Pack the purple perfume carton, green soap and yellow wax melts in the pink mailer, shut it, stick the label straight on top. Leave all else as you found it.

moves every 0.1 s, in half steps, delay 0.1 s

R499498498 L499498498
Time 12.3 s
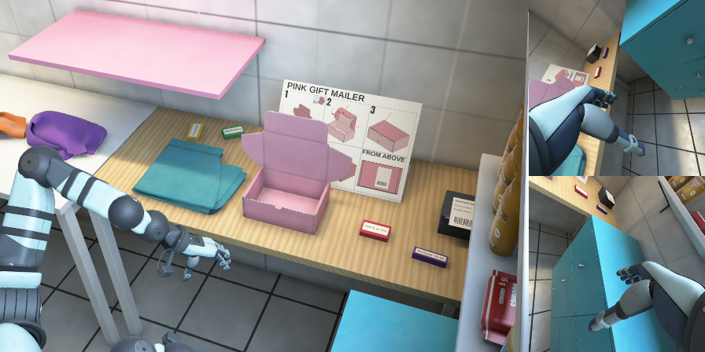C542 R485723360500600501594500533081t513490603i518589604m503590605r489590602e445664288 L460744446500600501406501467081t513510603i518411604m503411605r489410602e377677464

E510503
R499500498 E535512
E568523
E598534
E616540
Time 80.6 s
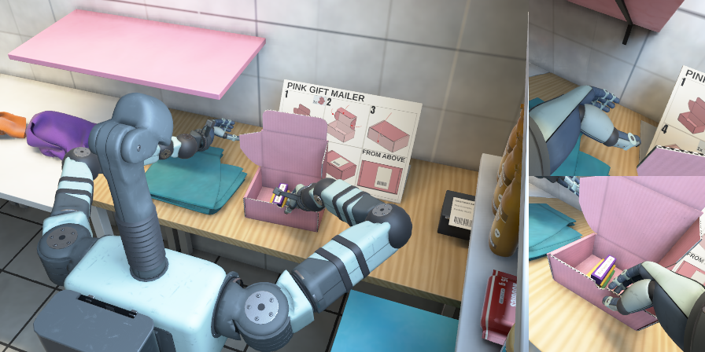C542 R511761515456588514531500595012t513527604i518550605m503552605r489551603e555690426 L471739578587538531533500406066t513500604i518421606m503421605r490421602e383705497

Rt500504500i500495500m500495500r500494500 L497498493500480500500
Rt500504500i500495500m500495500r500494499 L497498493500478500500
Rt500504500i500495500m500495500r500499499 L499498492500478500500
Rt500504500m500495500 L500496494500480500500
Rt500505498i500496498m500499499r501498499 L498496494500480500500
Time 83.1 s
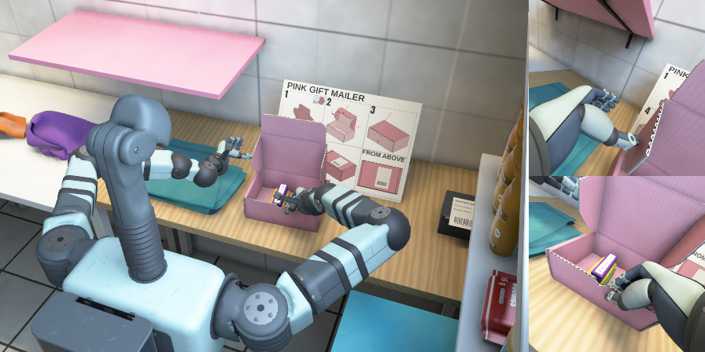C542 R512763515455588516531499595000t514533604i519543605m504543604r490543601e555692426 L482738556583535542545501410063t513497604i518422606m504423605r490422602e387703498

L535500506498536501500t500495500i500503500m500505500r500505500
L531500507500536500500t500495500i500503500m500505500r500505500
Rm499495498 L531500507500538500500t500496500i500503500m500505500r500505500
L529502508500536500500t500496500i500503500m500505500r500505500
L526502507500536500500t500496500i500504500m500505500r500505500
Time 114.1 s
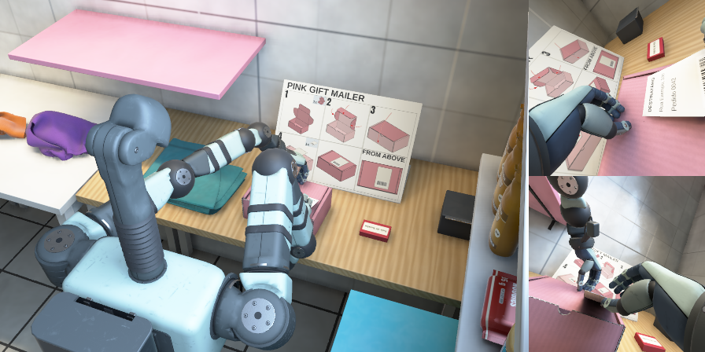C542 R514747502502553585550426545019t512522605i518554605m503554605r489554602e501674453 L517755537505599490406501467016t512475605i517446605m504447605r490445603e443703481

R495496515500498500500t500500499e533492491 L467492504494498502500r500498500e463458526
R492494523 L440490511494498502500r500502499
R488496529500498500500 L430492513m499495501
R484498530500496500500 L439494509
R487498531500496500500 L465494503m500507497
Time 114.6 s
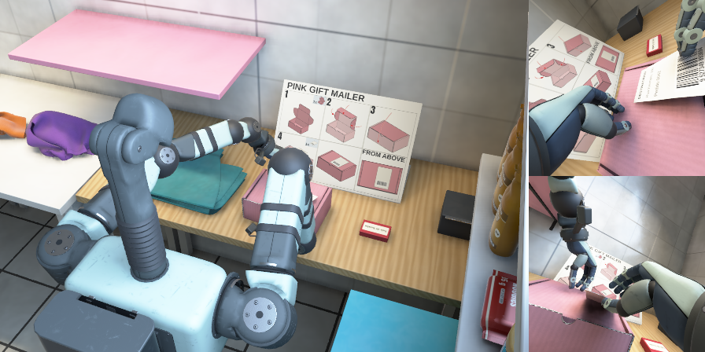C542 R513746507501553584550426546019t513522604i518554605m503554605r489554602e509673451 L509753539503599487406499466023t512475605i517446605m503434610r489443603e432692488

R488500530500496500500 L487496499t501500500m501511496
R491502527t500499500
R493502520500498500500 Lm501506498
R494502511
hold
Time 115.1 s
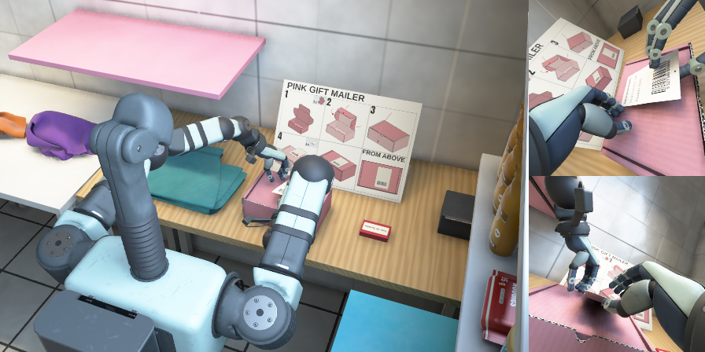C542 R510747516499554584549427548019t512522604i518554605m503554605r489554602e519677450 L503753540503599487406498466018t513475605i517446605m503445606r489445603e427689490

hold
hold
Rt500500501 L499498496
hold
R500498496
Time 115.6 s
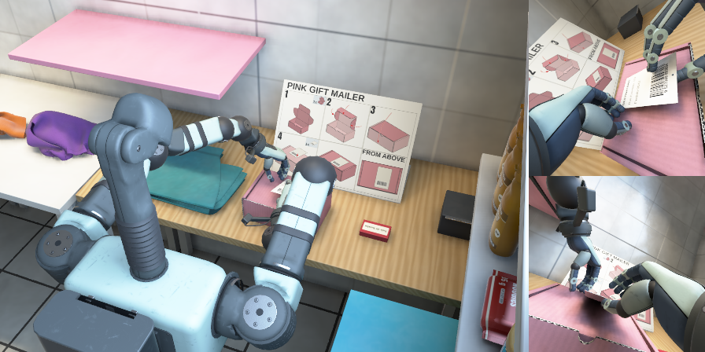C542 R509747517499554584548427548020t512521604i518554605m503554605r489554602e520678449 L503753540503599487406498466017t513475605i517446605m504446605r489445603e427689490

R500498494t501501500
hold
hold
hold
R499508496 L513494489
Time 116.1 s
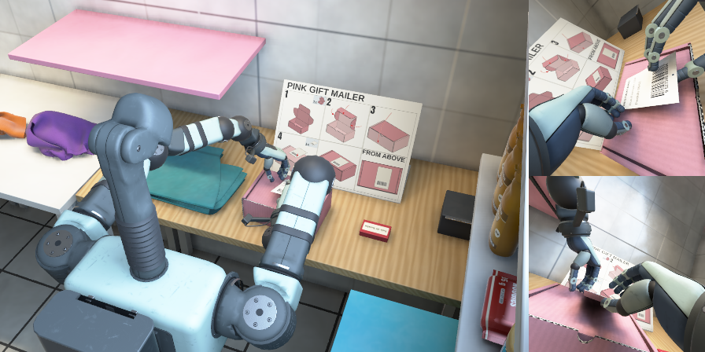C542 R510747517499554584548427548019t513522605i518554605m503554605r489554602e519677450 L503753540503599487406498466017t513475605i517446605m504446605r489445603e427689490

R498516494 L529492480502500499500
R497518493 L543498474
R497518493t500499499 L549508472
R498518494 L538518476
R498514494t499499500 L520520486
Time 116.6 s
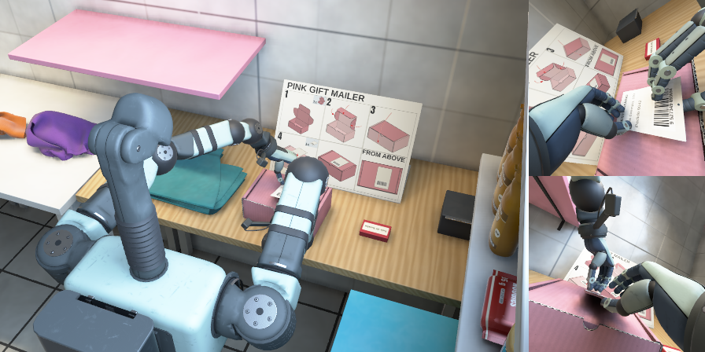C542 R509751516499554584548427548019t513522605i518554605m503554605r489554602e516680452 L512753535503599487406499466017t513475605i517446605m504446605r489445603e434691486

L506516493
L500516494
R499500498 L498520494
L496522495m499496502
Rt501501500 L495522493
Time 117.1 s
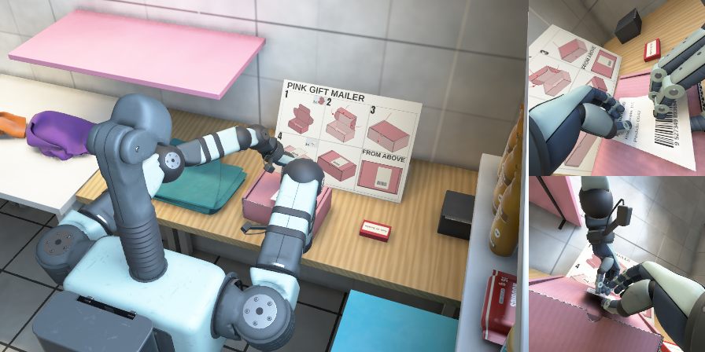C542 R509752515499554584548426548020t512521605i518554605m503554605r489554602e515681453 L515755534504599489406500466015t513475605i517446605m504449603r490447601e437695485

Rt501502500 L495520493m499495503
Rt501503500 L495510493m499494503r500497501
Rt500503500 L493500488m499493504
L485498474
L480500461m500494503
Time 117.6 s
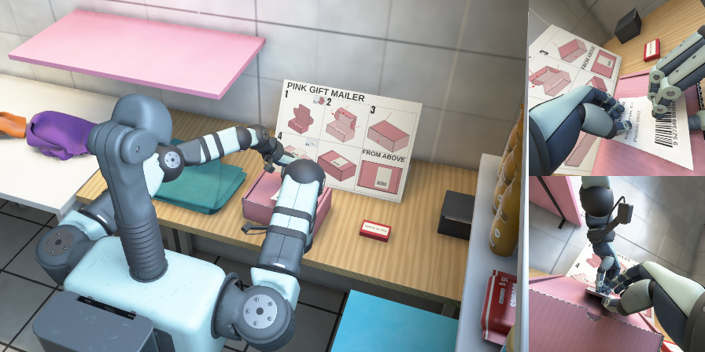C542 R509753515499554584548427548018t513523605i518554605m503554605r489554602e515682453 L515755534504599489406500466016t513475605i517446605m503448604r489446602e436693485

L482508466r500501500
L490518480m501498501
R500502500493500503500 L494526490
R501504502485500506500 L494530491m501500501
R501502504480498510500 L494530490
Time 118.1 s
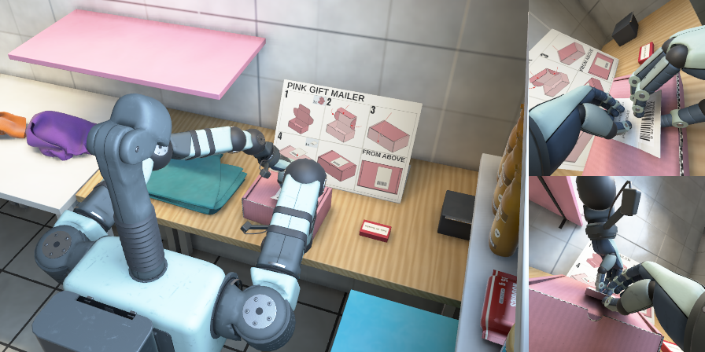C542 R509753515498556583549428549016t513525605i518554605m503554605r489554602e518681452 L513755529505599489406501466018t513475605i517446605m503443605r489445602e431687487

R498502505477498513500 L494530490495502504500m500500502
R498498505477498513500e635580412 Lm500501502
R502494506478498511500 Lt499500500
R502496506478498509500 Lm501501502
R504498505478498509500e537580453 Lm501501502
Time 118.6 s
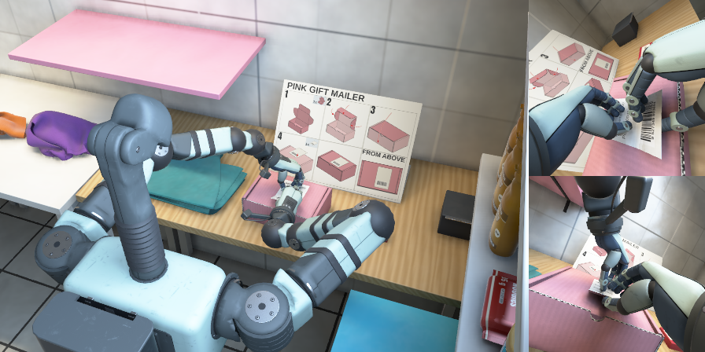C542 R508753516491571570555445563016t513525605i518554605m503554605r489554602e551697433 L513755529506599490406502466019t513476605i517446605m503444605r489445602e431687487

R505498507477500511500 Lm501501502
R504498505477500511500 Lm500501502
R504500499480500508500e491528504
R498500494485500506500
R494500491 Lt500499500
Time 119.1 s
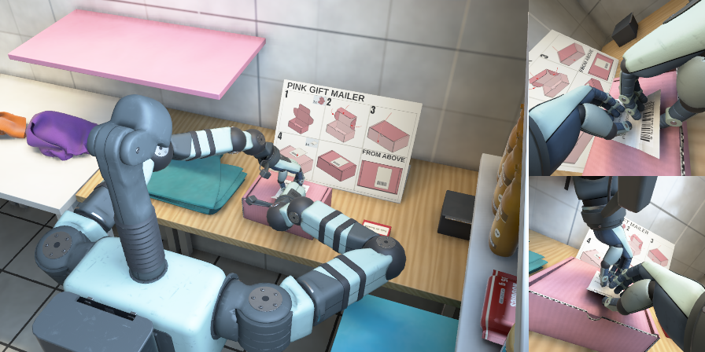C542 R510754516484582554559464572016t513525605i518554605m503554605r489554602e555713426 L513755529505599489406501466018t513476605i517446605m504446605r489445602e431687487

R494498491
R494498491 Lt500498500
R494498491
hold
hold
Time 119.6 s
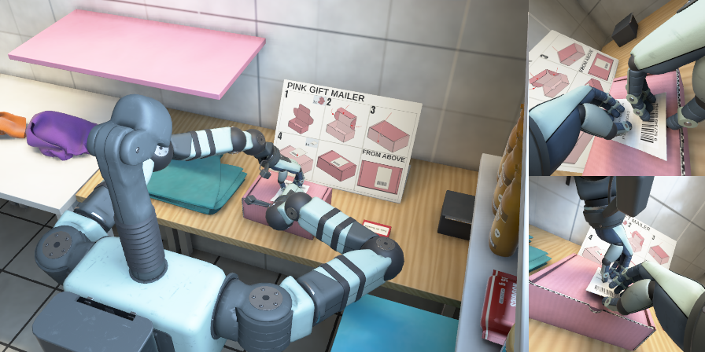C542 R508754514482584552560467573016t513525605i518554605m503554605r489554602e555714427 L513755529505599489406502466018t512476605i517446605m504446605r489445602e431687487

R500500500
hold
Lm499501502
R499500503
L492530490t500498499
R499500503498500501500
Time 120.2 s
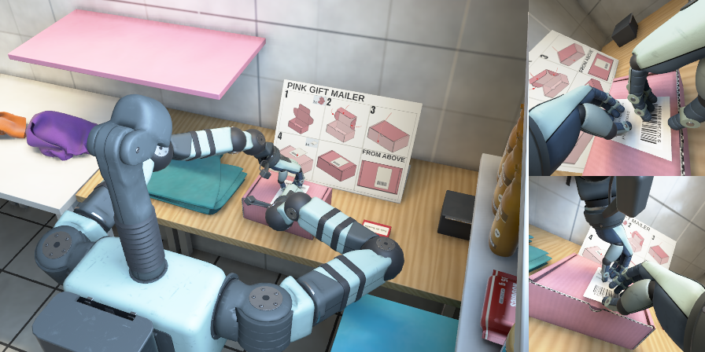C542 R508754514483584552560467573016t513525605i518554605m503554605r489554602e555714427 L513755529505599489406502466018t512476605i517446605m503446605r489445602e431687487

R498500501 Lt501497499
hold
R497496499 L488526492t501500500m500499502
R500482496e502502499 L488512492m501498502
R506466489t500498500i500502500m500502500r500502500 L487502488t500501500
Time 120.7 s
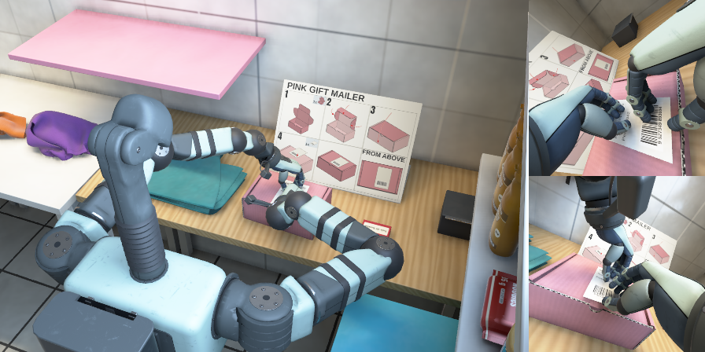C542 R508754514482584551560468573016t513525605i518554605m503554605r489554602e554714427 L514755529506599490406502466015t513474604i517446605m503447605r489445602e431687487

R520452475t500495500i500506500m500506500r500506500 L485498478m501498502
R533442463t500491500i500509500m500509500r500509500 L484500472t500501501
R545440452t500489500i500511500m500511500r500510500 L487506477
R553446449t500488500i500511500m500511500r500511500e535474441 L493514488
R552458458t500488500i500511500m501511500r500512500e530486441 L496520495
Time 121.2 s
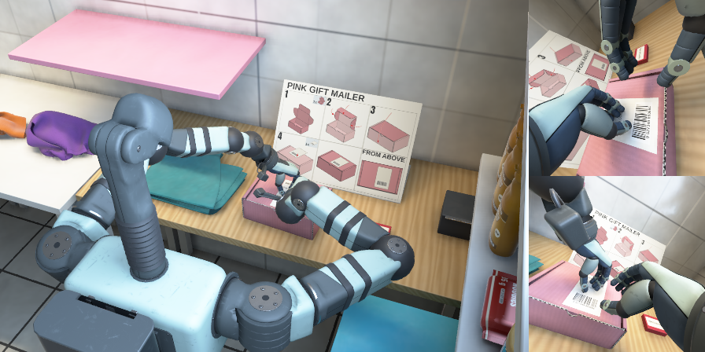C542 R516741506482584551560468573032t513517605i518562605m503562605r489562602e559708421 L511755525504599488406500466017t513475604i517446605m504445606r489445602e428683488

R541472469499500498500t500489500i500510500m501510500r500511500 L496520495
R521486483 L493508494m499498501
R503496497 L489498489498500501500
L485498478501500493500e470488512
L481502469504498488500e457488517
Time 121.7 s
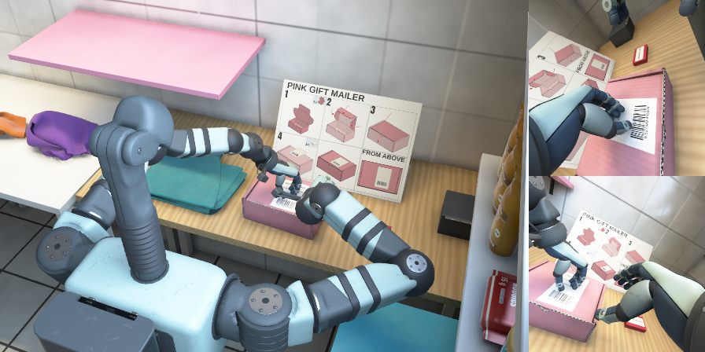C542 R525735499483584551560468573059t512503605i518575606m504575605r489576602e564705410 L511755525505599488406500466017t513475605i517446605m503445606r489446602e427683488

L484506476e473500513
L491512488e494512507
L496516495e503514503
L497516497m501500500e507512501
L496506495m501500501
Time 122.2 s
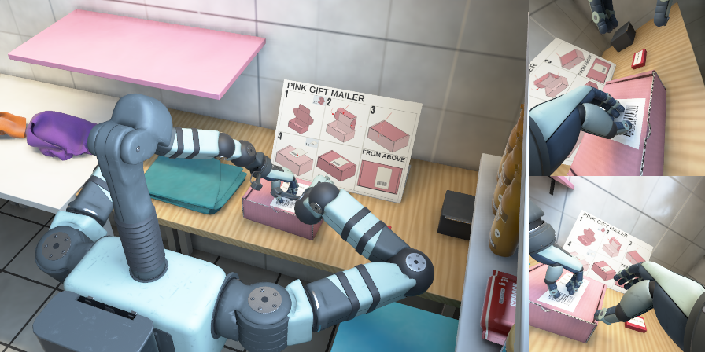C542 R525735499483584551560468573060t512503605i518575605m504575605r489576602e564705410 L509756521511599491407507465017t513475605i517446605m503445605r489446602e421681490

L494498491
L490496485499500498500
L487496479500500496500
L489504483
L494510491m500501499
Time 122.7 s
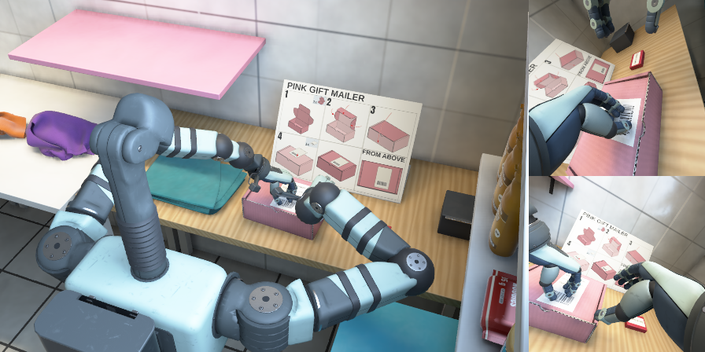C542 R525735500483584551560468573060t512503605i518575605m504575605r489576602e564705410 L508756518511599491407508465017t513475605i517446605m504445606r489446602e419680490

L497514497
L497514497
L497504497t500501500
L492488497m499500500
L481462497
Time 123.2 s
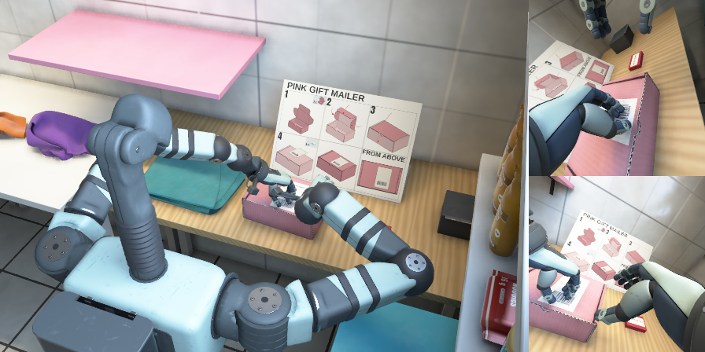C542 R525735499483584551560468573060t512503605i518575605m504575605r489576602e564705410 L507756517512599491407508465016t513474604i517446605m504446605r489446602e418680491

L465436494t500503500i500498500m500498500r500498500
L435434487t500506500i500495500m500494500r500494500
L408446485t500509500i500491500m500491500r500491500
L395460486t500511500i500489500m500489500r500491500
L396470488t500511500i500489500m500489500r500490500
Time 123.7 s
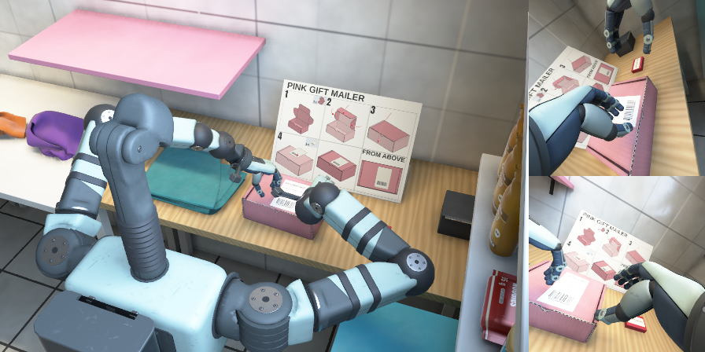C542 R525735499483584551560468573060t512503605i518575605m504575605r489576602e564704410 L497744515512599491407508465023t513479605i517443605m503443605r489442602e404668489

L405480488t500512500i500489500m500489500r500489500e411488488
L423488490t500510500i500490500m500490500r500489500
L457494494
R499498498
hold
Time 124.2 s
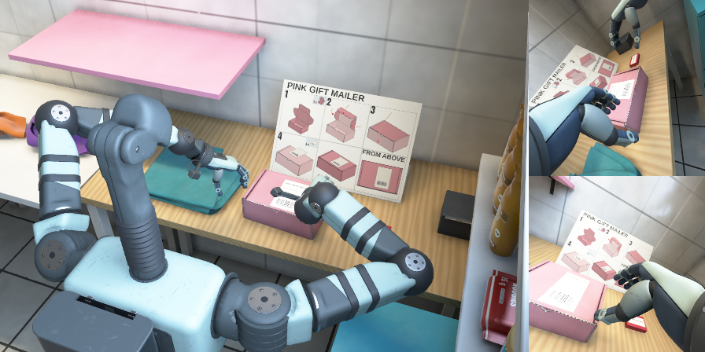C542 R525735500483584551560468573060t512503605i518575605m504576605r489576602e564705410 L473738513512599491407508465056t512495605i518426605m503426605r489426603e383664485

hold
hold
hold
R497496497
R497496497
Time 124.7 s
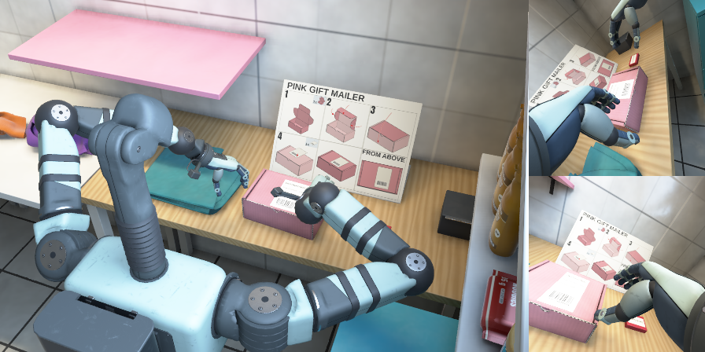C542 R525735500483584551560468573060t512503605i518575605m504576605r489576602e564705410 L472738513512599490407508465060t512497605i518424605m503424605r489424602e383663485

R497498497
hold
hold
hold
hold
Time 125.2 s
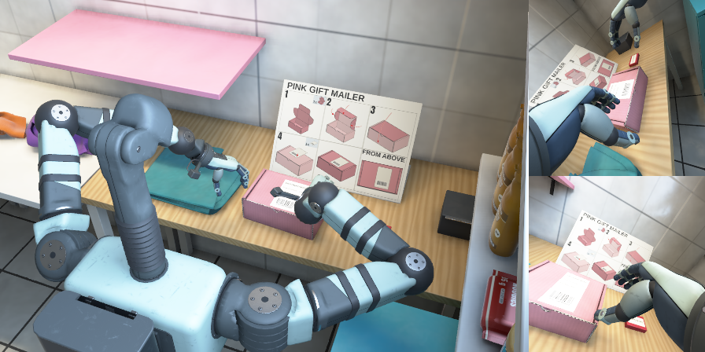C542 R525734499483584551560468573060t512503605i518575605m504576605r489576602e564704410 L472738513512599491407508465060t512497605i518424605m503424605r489424602e383663485

hold
hold
hold
hold
hold
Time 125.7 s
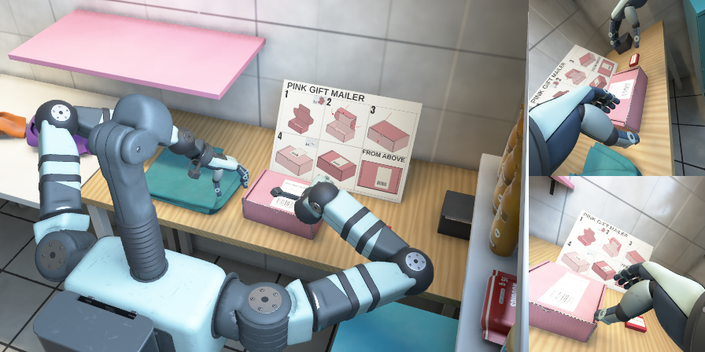C542 R525734499483584551560468573060t512503605i518575605m504575605r489576602e564704410 L472738513512599491407508465060t512497605i518424605m503424605r489424602e383663485

done
